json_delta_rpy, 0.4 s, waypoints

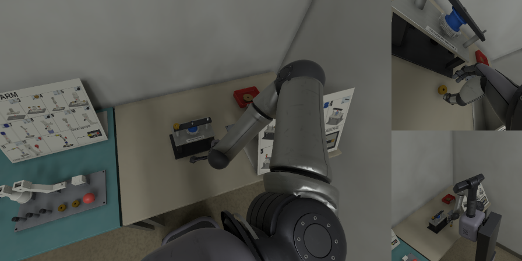R 368 -228 68, -1 0 -100, 83 -56 -1, 38, tips 12 14 104, 20 64 105, 5 64 105, -8 34 55. Base. Head -24 57. Camera 114 -31 742, 49 -22 -84, -41 -91 0

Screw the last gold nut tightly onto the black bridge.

{"arm": {"position": {"x": 1.6, "y": -9.4, "z": -54.1}, "rotation": {"roll": 0.0, "pitch": -0.2, "yaw": 0.2}, "thumb": {"thumb_x": 0.1, "thumb_y": 0.1, "thumb_z": 0.0}, "index": {"index_x": 0.1, "index_y": 0.6, "index_z": 0.0}, "middle": {"middle_x": 0.0, "middle_y": -0.1, "middle_z": 0.0}, "ring": {"ring_x": 0.0, "ring_y": 0.0, "ring_z": -0.6}}, "base": {"forward": 0.0, "left": -0.1, "turn_left": 0.0}, "head": {"pan": 0.0, "tilt": -0.1}}
